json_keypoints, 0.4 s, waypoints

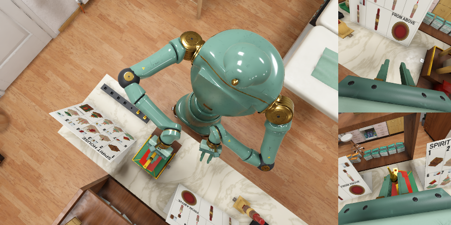R 559 -71 1157, 78 -1 -62, 0 -100 1, 16. L 394 166 1004, 69 25 -68, 34 -94 0, 30. Base. Camera 449 -44 2166, -12 -10 -99, -61 79 0
{"right": {"points": [465.6, -69.7, 1231.9, 559.3, -53.0, 1156.8, 559.2, -88.9, 1157.2]}, "left": {"points": [311.4, 135.0, 1084.8, 403.0, 142.3, 1003.7, 386.0, 188.8, 1003.8]}, "base": [0.0, 0.0, 0.000]}

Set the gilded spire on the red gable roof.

{"right": {"points": [465.7, -70.5, 1228.2, 559.2, -61.0, 1152.8, 559.3, -81.0, 1153.1]}, "left": {"points": [310.8, 134.5, 1085.6, 402.5, 141.4, 1004.7, 385.7, 188.0, 1004.8]}, "base": [0.1, -0.3, 0.000]}
